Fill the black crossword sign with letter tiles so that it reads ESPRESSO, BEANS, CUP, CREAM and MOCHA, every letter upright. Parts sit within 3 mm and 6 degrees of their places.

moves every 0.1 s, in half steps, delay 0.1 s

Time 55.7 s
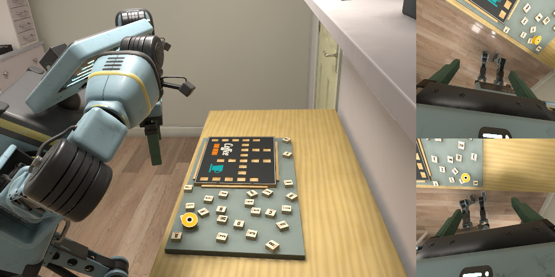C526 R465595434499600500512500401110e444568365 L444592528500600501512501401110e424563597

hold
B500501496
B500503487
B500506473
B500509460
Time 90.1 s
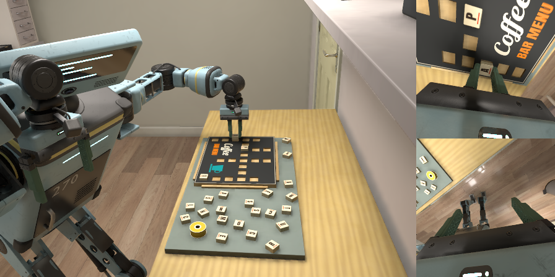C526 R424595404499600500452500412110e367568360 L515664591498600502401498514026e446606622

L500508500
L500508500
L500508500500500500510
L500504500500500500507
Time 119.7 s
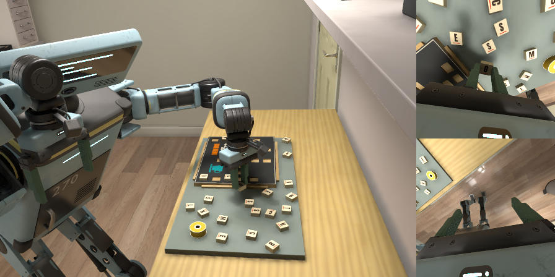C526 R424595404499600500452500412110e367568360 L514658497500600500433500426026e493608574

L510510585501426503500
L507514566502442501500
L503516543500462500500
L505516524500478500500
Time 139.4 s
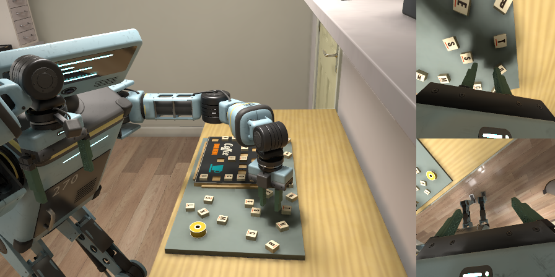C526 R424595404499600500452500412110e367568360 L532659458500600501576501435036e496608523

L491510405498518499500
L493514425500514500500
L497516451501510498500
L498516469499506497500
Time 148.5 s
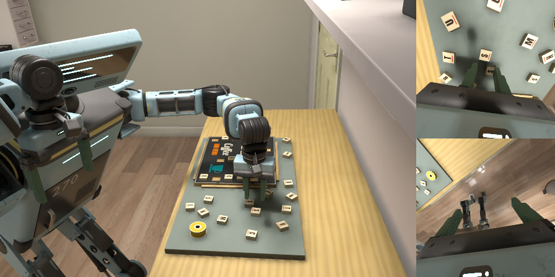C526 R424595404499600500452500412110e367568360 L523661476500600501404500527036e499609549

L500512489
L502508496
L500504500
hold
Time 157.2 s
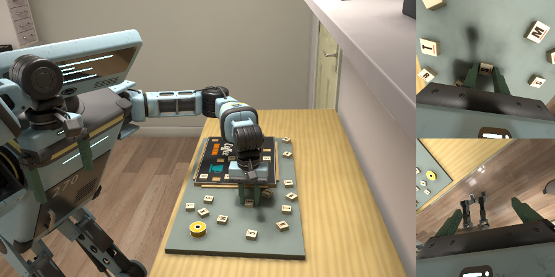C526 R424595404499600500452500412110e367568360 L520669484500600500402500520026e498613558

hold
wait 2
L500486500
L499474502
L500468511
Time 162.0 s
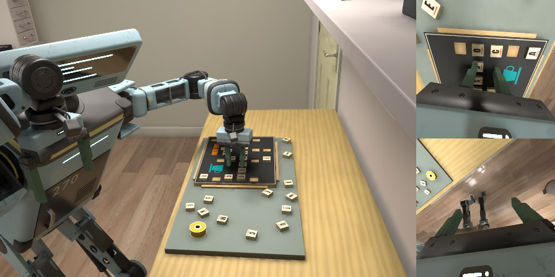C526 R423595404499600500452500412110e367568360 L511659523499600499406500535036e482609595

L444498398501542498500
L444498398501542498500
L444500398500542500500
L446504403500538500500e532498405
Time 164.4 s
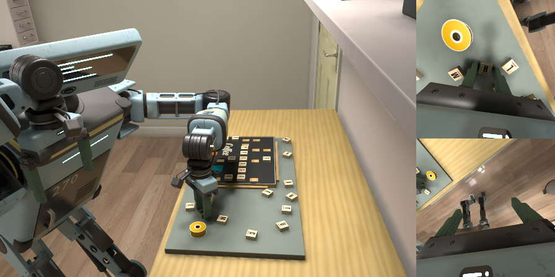C526 R423595404499600500452500412110e367568360 L485668475500600501448500586036e498614550

L500502500500500500464
hold
L500500500
hold
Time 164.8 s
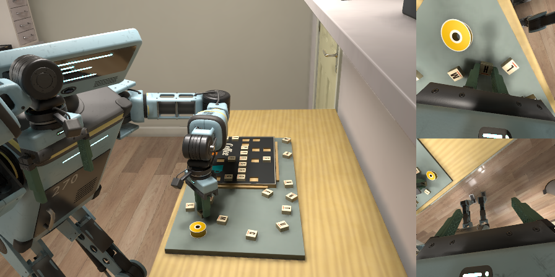C526 R424595404499600500452500412110e367568360 L485669475500600501448500586026e498614550

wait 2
L500486500
L502472501500498500500
L502468505500490500500e501478507
L503470514500476500500e500478515
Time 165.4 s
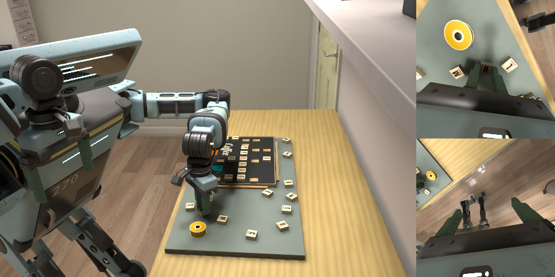C526 R424595404499600500452500412110e367568360 L485666475500600500448500585026e498613550

L507472529500454500500e497484532
L510474543501434503500e496488546
L512482553501418503500e492490555
L513486560501408503500e487492560
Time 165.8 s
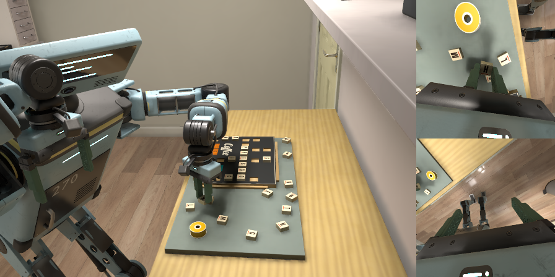C526 R424595404499600500452500412110e367568360 L487660480500600500423500564026e498609556

L515490561502404501500e485494565
L515498563502402501500e482500562
L515500563502400501500e479498565
L515500563501400503500e475498563
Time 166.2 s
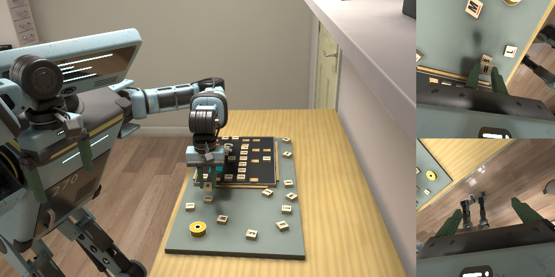C526 R424595404499600500452500412110e367568360 L490658495500600500401500489026e493608574

L515500561501400503500e473498564
L513502560502402501500
L514504558502408501500
L512504553500414500500
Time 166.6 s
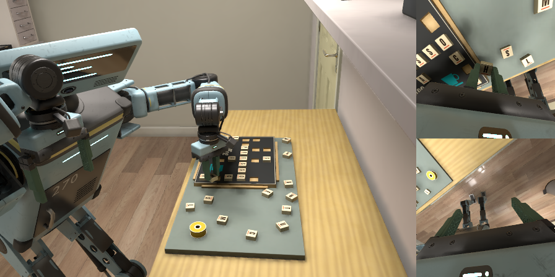C526 R423595404499600500452500412110e367568360 L493658507500600500428500431026e489607584

L511510546500428500500
L508514536500444500500
L506516522500462500500
L503516512500476500500
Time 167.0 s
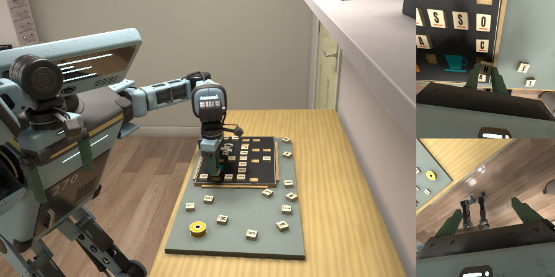C526 R423595404499600500452500412110e367568360 L495660518500600500474500403026e483608593

L501514507
L501512503500498500500
L500510500
L500506500
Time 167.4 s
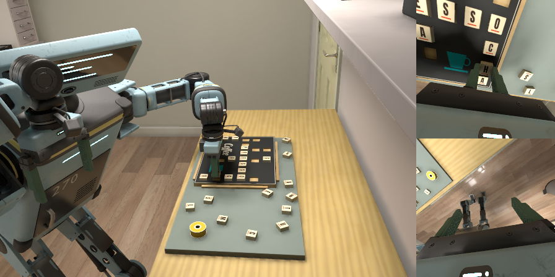C526 R424595404499600500452500412110e367568360 L495663520500600500485500401026e481609595

L500504500
hold
hold
hold
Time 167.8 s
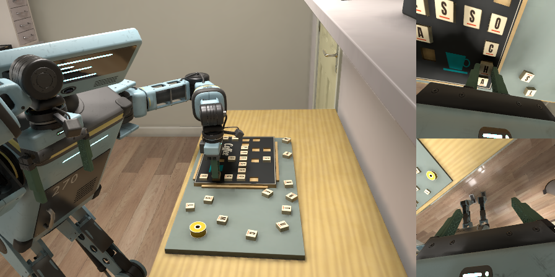C526 R424595404499600500452500412110e367568360 L495664520500600500485500401026e481610595

hold
L499504497503498499500
L499506497504498495500
L498508499
L498510499
L500512500
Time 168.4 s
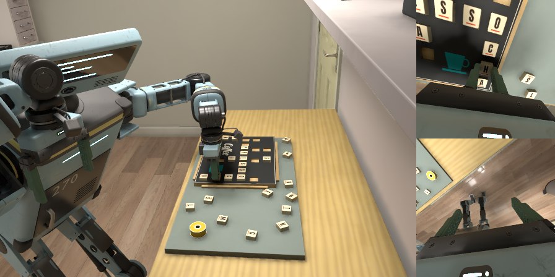C526 R424595404499600500452500412110e367568360 L495665519502600502486502401026e482610594

L500510500500500500510
L500510500500498500507
hold
L500500500
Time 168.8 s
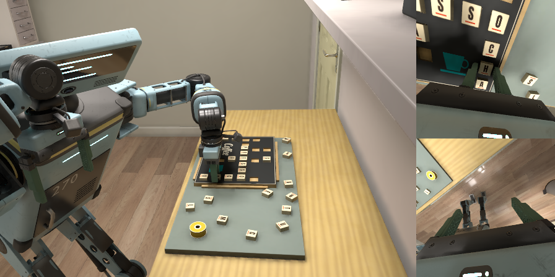C526 R424595404499600500452500412110e367568360 L495667519502600502487503401033e482611594

hold
hold
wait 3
L500488500e501490498
L501476498e502482501
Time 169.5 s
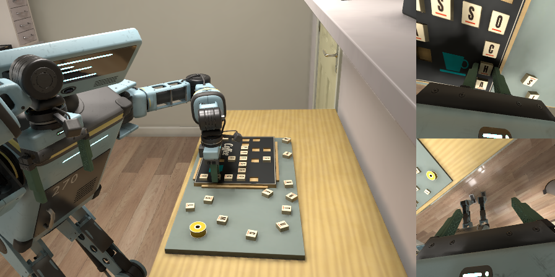C526 R424595404499600500452500412110e367568360 L495667519502600502487502401033e482611594

L502472490500502500500e508488492
L502476475500504500503
L504480450500506500500
L505484428499508502500
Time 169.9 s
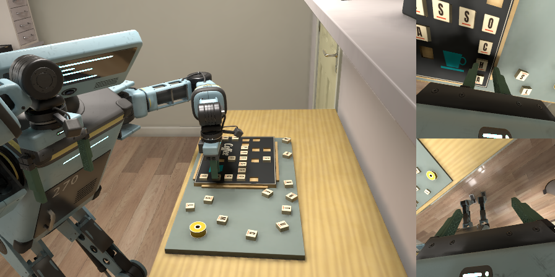C526 R424595404499600500452500412110e367568360 L496661513502600502484502401036e486608589

L504490408499510502500
L505494396499512502500
L508498390499512502500
L506498394499512502500e529496397
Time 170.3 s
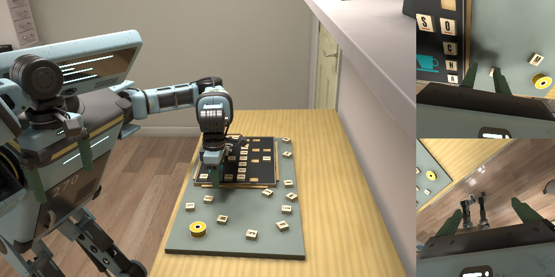C526 R424595404499600500452500412110e367568360 L497659492501600502476502403036e496609568

L506502398497512501500e520496402
L506506405497510501500e513500414
L505512422498508499500
L504512439498508499500
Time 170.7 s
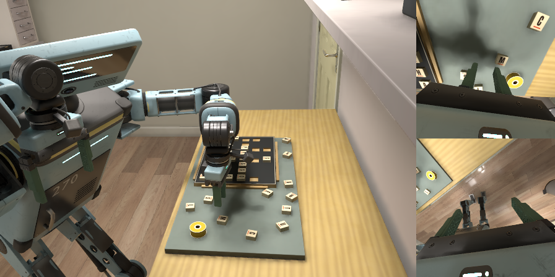C526 R423595404499600500452500412110e367568360 L498660473500600501469501405036e498608552

L502516460
L501516477
L502512490498502499500
L501506498
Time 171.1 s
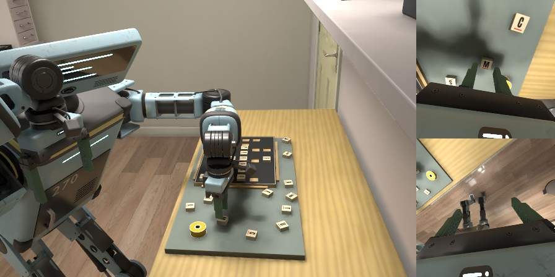C526 R424595404499600500453500412110e367568360 L499663465500600500466500406036e499610542

L500504500500500500500
hold
hold
hold
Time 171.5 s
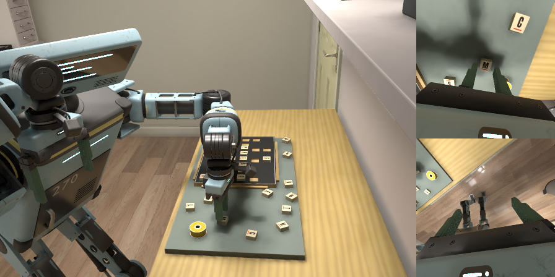C526 R424595404499600500452500412110e367568360 L499664465500600500466500406036e499611542

L501512503
L501522503
L500522500
L498516499
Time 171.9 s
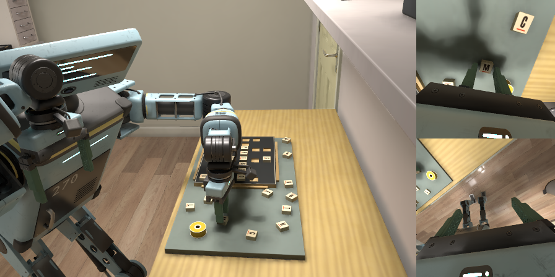C526 R424595404499600500452500412110e367568360 L499667465500600500466500406036e499613542

L498510499
L500506500
hold
hold
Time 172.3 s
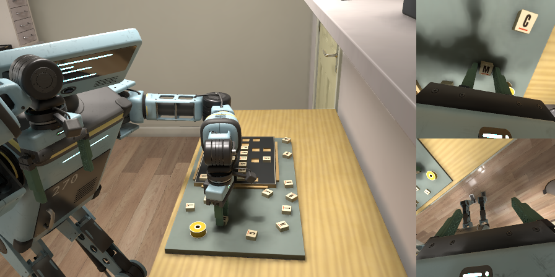C526 R424595404499600500452500412110e367568360 L499669465500600500466500406036e499613542

L500500500500500500464
hold
hold
hold
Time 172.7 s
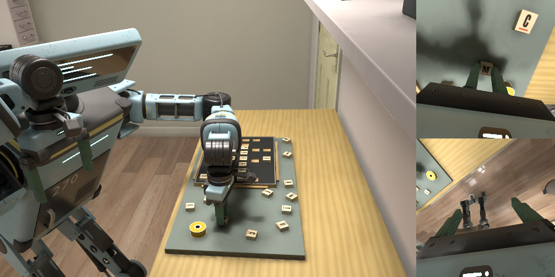C526 R423595404499600500452500412110e367568360 L499669465500600500466500406026e499613542

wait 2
L500486500
L501472503
L506466511
L514468523500498500500
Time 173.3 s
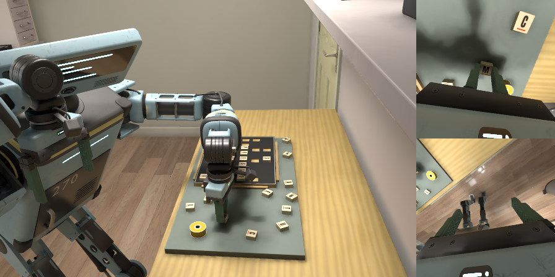C526 R424595404499600500452500412110e367568360 L499666466500600500466500406026e499612542

L527472544500494500500
L539476567500492500500e497482562
L546482585500490500500e493484577
L553486594500488500500e487490586
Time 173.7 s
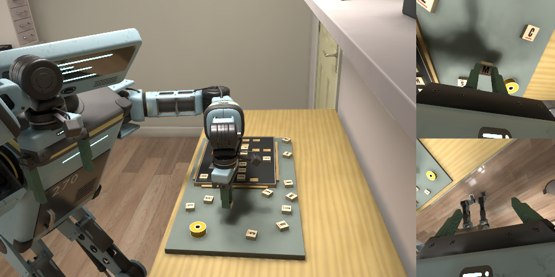C526 R424595404499600500452500412110e367568360 L506659477500600500470500405026e498608556

L556490598500488500500e482496588
L556496598500488500500e478498582
L553502594502488501500e477500569
L550504587503490499500
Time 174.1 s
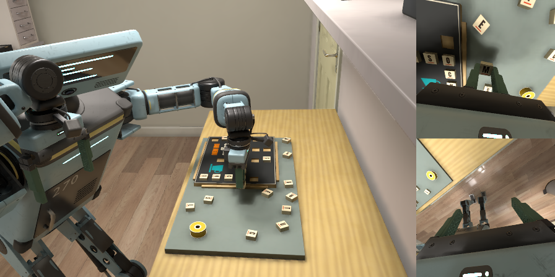C526 R424595404499600500452500412110e367568360 L517658499500600499479499402026e493608574

L541510572501492498500
L532516557500494500500
L523516538500496500500
L515516522501496498500
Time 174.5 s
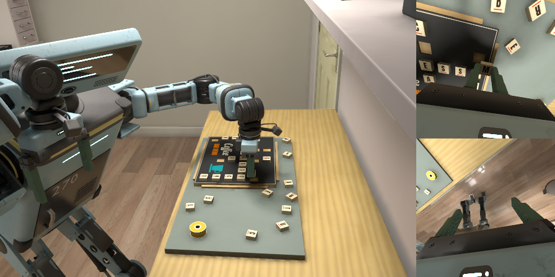C526 R423595404499600500452500412110e367568360 L525660512500600500484500401026e490608581

L505514509
L501514503
L500510500
L500506500
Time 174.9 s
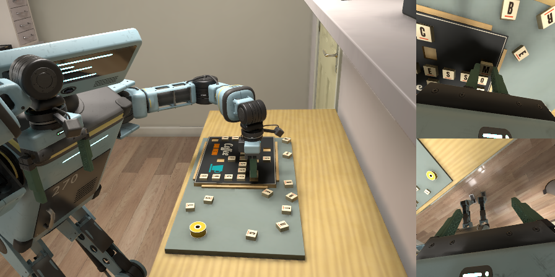C526 R423595404499600500452500412110e367568360 L526663515500600500486500401026e489610583

L500504500
hold
L500502500
hold
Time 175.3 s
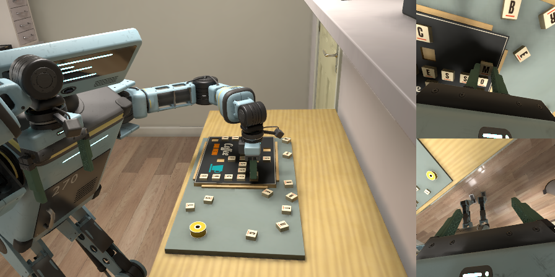C526 R424595404499600500452500412110e367568360 L526664515500600500485500401026e489610583

hold
hold
L498502499498500504500
L498506499
L501508498
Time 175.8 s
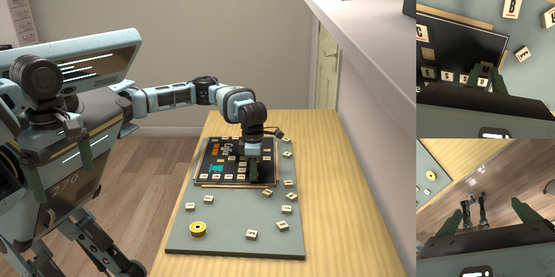C526 R424595404499600500452500412110e367568360 L526665515499600499486499401026e489610583

L500508500
L500510500
L500510500499500502510
L500506500499500502507
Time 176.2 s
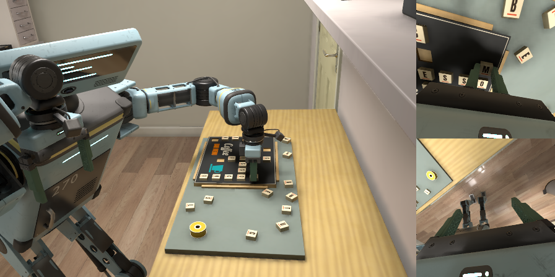C526 R423595404499600500452500412110e367568360 L526667515498600499486499401031e489611582

hold
hold
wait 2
L500488500
L501476498500502500500
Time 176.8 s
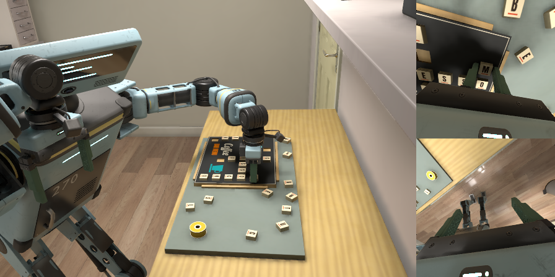C526 R424595404499600500452500412110e367568360 L526667515498600499486499401033e489611582

L505472489501510498500
L511476474501524498503e512486477
L521482450501544498500e523486451
L529488432501562498500
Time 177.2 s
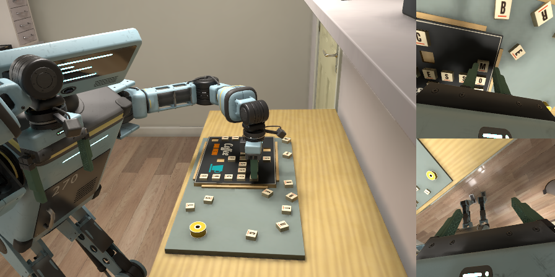C526 R423595404499600500452500412110e367568360 L527662513499600499477499403035e491609580

L530498430500562496500
L525508441500552496500
L517516460501538498500
L512516477501524498500
